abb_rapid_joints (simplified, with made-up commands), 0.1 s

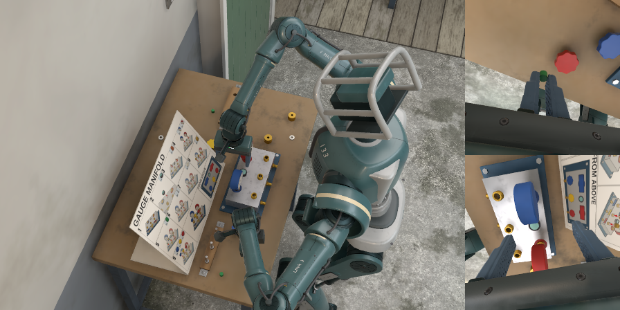R joints 126 1 -124 97 -52 59 160, 396 30 164, 0 0 -100, 100 7 0, 80. L joints 102 76 -118 140 -94 79 -105, 262 268 74, -12 -2 -99, 22 -97 0, 10. Torso joints 387. Base. Camera 80 984 1784, 17 -51 -85, -95 -30 -1
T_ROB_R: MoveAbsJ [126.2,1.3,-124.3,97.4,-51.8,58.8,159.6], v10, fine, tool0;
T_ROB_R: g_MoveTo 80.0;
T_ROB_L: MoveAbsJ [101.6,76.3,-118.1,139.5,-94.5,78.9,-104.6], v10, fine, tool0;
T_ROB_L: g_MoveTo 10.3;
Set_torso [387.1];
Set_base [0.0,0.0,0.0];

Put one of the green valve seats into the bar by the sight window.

T_ROB_R: MoveAbsJ [124.0,8.6,-125.6,97.4,-54.9,61.2,145.5], v300, fine, tool0;
T_ROB_R: g_MoveTo 40.0;
T_ROB_L: MoveAbsJ [100.1,63.4,-114.5,139.0,-91.8,77.1,-94.5], v600, fine, tool0;
T_ROB_L: g_MoveTo 0.1;
Set_base [-0.1,0.1,0.0];
